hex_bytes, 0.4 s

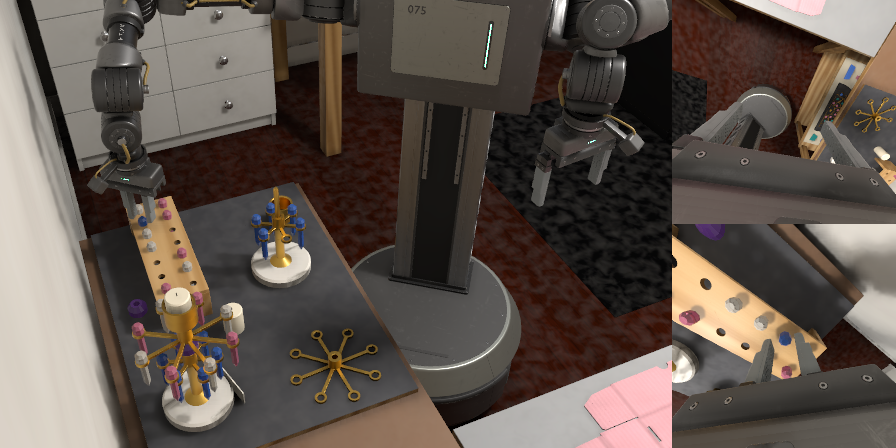R -390 1006 1144, 0 100 0, -95 0 30, 30. L 381 804 981, 0 100 0, -88 0 -47, 110. Base. Camera 1116, 0 67 74, 100 0 0

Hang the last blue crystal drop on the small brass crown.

80180085C800800800BA4800800800800800800000800800800
